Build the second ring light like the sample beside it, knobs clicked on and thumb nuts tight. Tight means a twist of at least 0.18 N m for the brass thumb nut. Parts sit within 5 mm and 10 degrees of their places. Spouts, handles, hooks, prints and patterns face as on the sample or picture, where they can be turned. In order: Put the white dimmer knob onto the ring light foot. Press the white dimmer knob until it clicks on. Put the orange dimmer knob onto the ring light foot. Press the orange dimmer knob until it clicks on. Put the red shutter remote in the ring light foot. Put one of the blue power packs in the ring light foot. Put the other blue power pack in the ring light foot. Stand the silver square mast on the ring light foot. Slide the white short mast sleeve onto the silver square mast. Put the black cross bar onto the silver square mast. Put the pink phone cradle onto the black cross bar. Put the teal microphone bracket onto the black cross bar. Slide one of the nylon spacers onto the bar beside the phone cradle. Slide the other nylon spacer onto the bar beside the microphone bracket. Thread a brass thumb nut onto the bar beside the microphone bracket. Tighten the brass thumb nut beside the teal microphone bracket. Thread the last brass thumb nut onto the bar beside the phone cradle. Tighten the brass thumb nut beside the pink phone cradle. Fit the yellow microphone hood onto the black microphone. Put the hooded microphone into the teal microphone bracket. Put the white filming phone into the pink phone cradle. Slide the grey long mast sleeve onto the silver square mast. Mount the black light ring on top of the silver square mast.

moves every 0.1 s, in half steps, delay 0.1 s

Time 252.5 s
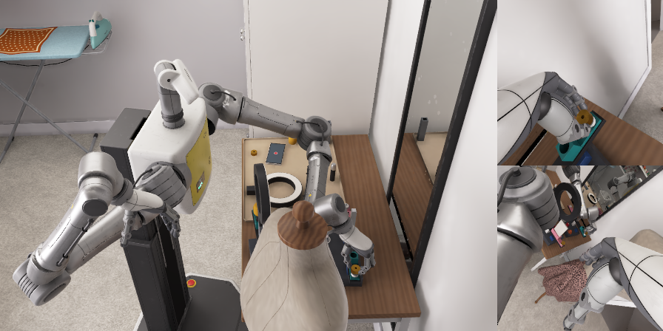C541 R429737460492597479588517545104t509490633i525612635m507613635r489613631e365749440 L573837509499600495411502546022t515471634i526432635m507433635r489453560e546781613

L499500504t498491498
Lt498491498
Lt498491498
Lt498491498
L499496502t498491498
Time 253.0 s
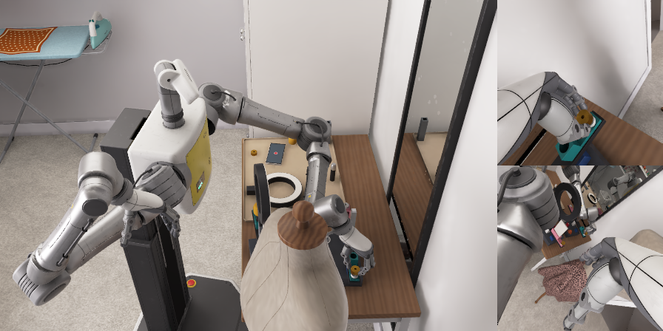C541 R429737460492597479588517545104t509490633i525612635m507613635r489613631e365749440 L573838509499600495411502545022t515471634i526432635m507433635r489453560e546781613

L499492502t498491498
L499484504t498491498
L499478504t498491498
L499478504t498491498
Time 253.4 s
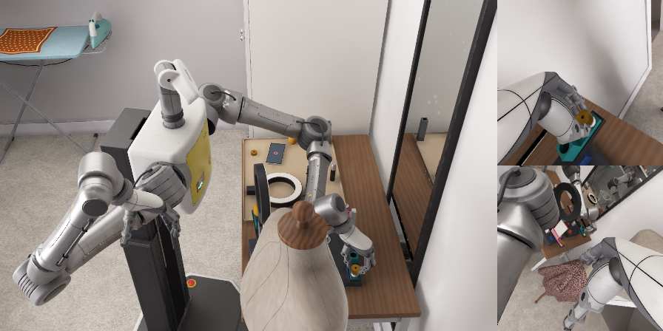C541 R429737460492597479588517545104t509490633i525612635m507613635r489613631e365749440 L573835509499600495411502545022t515471634i526432635m507433635r489453560e546780613

L497484503t498491498
L497490503t498491498
L499494504t498491498
Lt498491498
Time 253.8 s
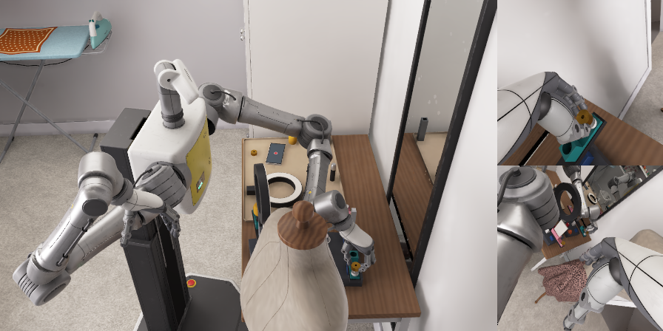C541 R429737460492597479588517545104t509490633i525612635m507613635r489613631e365749440 L573833509499600495411502545022t515471634i526432635m507433635r489453560e546779613

Lt498491498
Lt498491498
Lt498491498
L501498503t498491498
Lt498491498
Lt498491498
Lt498491498
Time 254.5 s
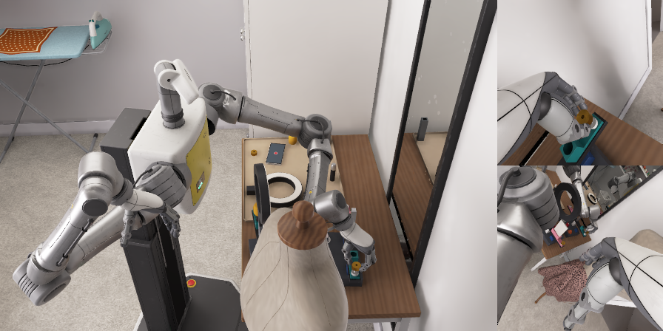C541 R429737460492597479588517545104t509490633i525612635m507613635r489613631e365749440 L574833509499600495411502545022t515471634i526432635m507433635r489453560e546778613

Lt498491498
Lt498491498
Lt498491498
L499500504t498491498
L499502504t498491498
L496504505t498491498
L496504505t498491498
L499506504t498491498
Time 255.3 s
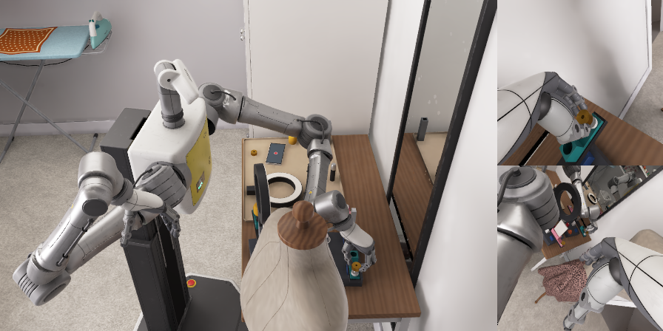C541 R429737460492597479588517545104t509490633i525612635m507613635r489613631e365749440 L573834509499600495411502545022t515471634i526432635m507433635r489453560e546779614

L501506504t498491498
L501504503t498491498
L501504503t498491498
L497506501t498491498
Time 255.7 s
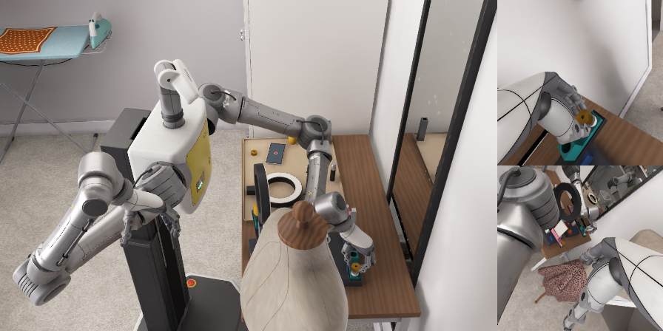C541 R429737460492597479588517545104t509490633i525612635m507613635r489613631e365749440 L574836510499600495411502545022t515471634i526432635m507433635r489453560e546780614

L496506501t498491498
L497506501t498491498
Lt498491498e502494494
Lt498491498
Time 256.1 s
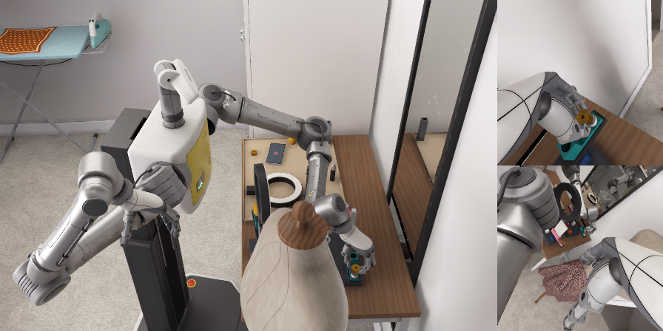C541 R429737460492597479588517545104t509490633i525612635m507613635r489613631e365749440 L574838509499600495411502545022t515471634i526432635m507433635r489453560e546781614

L499498502500500500500t498491498
L497498503t498491498
Lt498491498
Lt498491498
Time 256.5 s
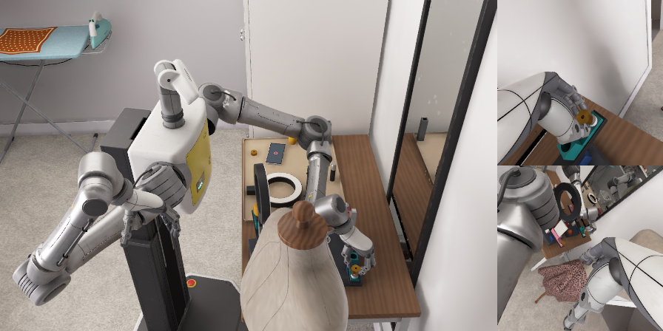C541 R429737460492597479588517545104t509490633i525612635m507613635r489613631e365749440 L573838509499600495411502546022t515471634i526432635m507433635r489453560e546780614

L499498502t498491498
L499496502t498491498
L499492504t498491498
L499486504t498491498
L499480504t498491498
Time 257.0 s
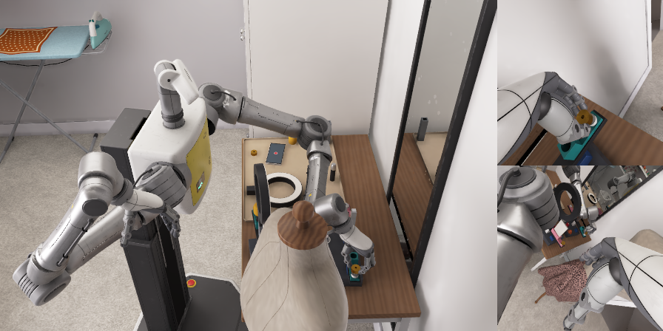C541 R429737460492597479588517545104t509490633i525612635m507613635r489613631e365749440 L574837510499600495411502545022t515471634i526432635m507433635r489453560e546779614

L499478504t498491498
L499482504t498491498
L499488502t498491498
Lt498491498
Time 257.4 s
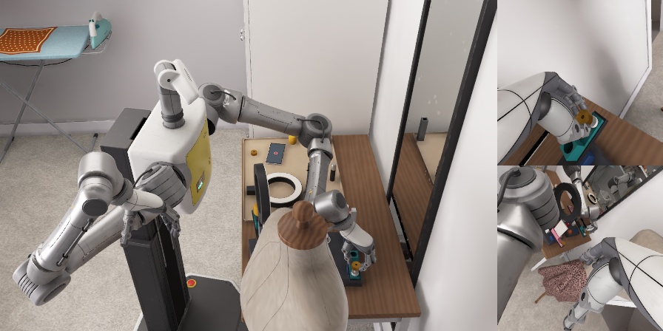C541 R429737460492597479588517545104t509490633i525612635m507613635r489613631e365749440 L574833510499600495411502546022t515471634i526432635m507433635r489453560e547778614

Lt498491498
Lt498491498
Lt498491498
Lt498491498
L497498501t498491498
Lt498491498
L497498501t498491498
Lt498491498
Lt498491498
Lt498491498
L497498501t498491498
L498500499t498491498
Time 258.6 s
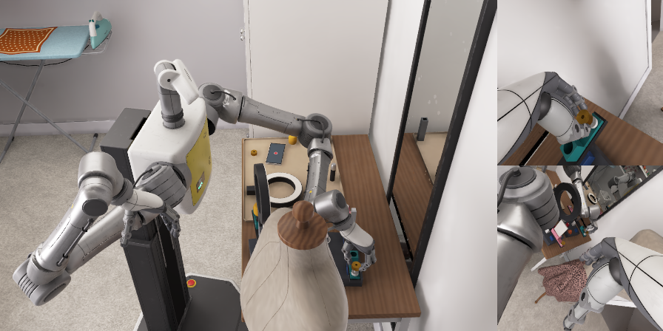C541 R429737460492597479588517545104t509490633i525612635m507613635r489613631e365749440 L573833509499600495411502546022t515471634i526432635m507433635r489453560e547778614

L498502499t498491498
L498502499t498491498
L498504499t498491498
L498504499t498491498
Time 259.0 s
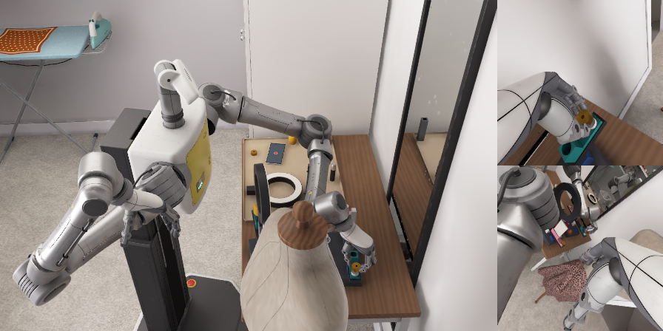C541 R429737460492597479588517545104t509490633i525612635m507613635r489613631e365749440 L574834509499600495411502545022t515471634i526432635m507433635r489453560e546779613

L498504499t498491498
L500504500t499491498
L499506502t499491498
L499506502t499491498
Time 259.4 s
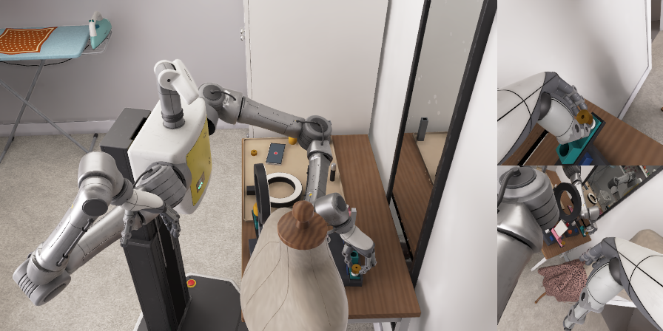C541 R429737460492597479588517545104t509490633i525612635m507613635r489613631e365749440 L574836508499600495411502546022t515471634i526432635m507433635r489453560e546779612

L497506503t499491498
L497506503t499491498
Lt499491498
Lt499491498
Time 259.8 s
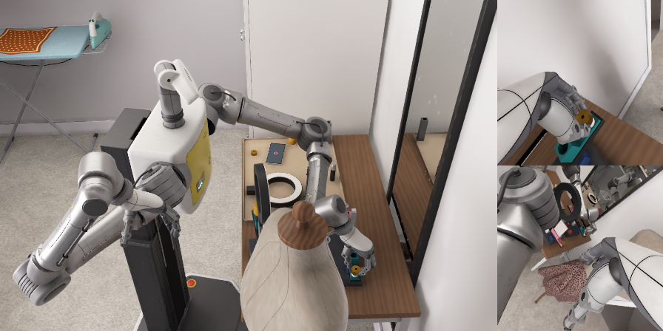C541 R429737460492597479588517545104t509490633i525612635m507613635r489613631e365749440 L573838508499600495411502546022t515471634i526432635m507433635r489453560e546781612

Lt499491498
Lt499491498
Lt499491498
L497498501500514500500t499491498
L497498501498536499500t499491498
L499498502499564497500t499490498i499505499e513466536
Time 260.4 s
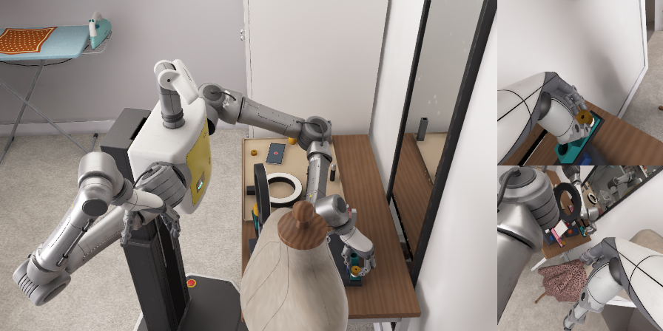C541 R429737460492597479588517545104t509490633i525612635m507613635r489613631e365749440 L573838508499600495417502556022t515471634i526432635m507433635r489453560e546780615

L499498504499590496500t499489498
L499496504498594495500t499488497i499506498m500505498
L499496504497580497500t499487497i499507498
L501496503496552499500t499487497
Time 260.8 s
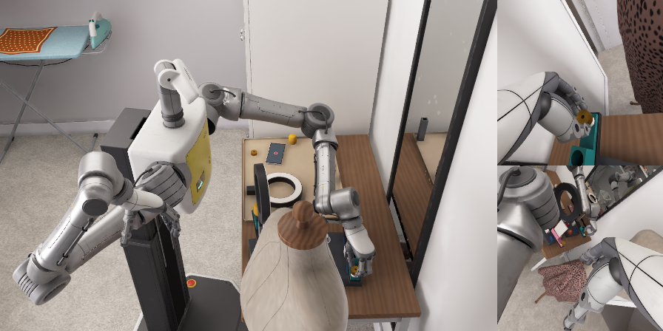C541 R429737460492597479588517545104t509490633i525612635m507613635r489613631e365749440 L573838508499600495465504593022t515470634i525432635m507433635r489453560e550768619

L501496503498526499500t499488497
L499498504500506500500t499494499i500503499m500503499
L499498504500496500500t500501500i499500500m500501500
L499498504500492500500i500499500m500499500e500500500
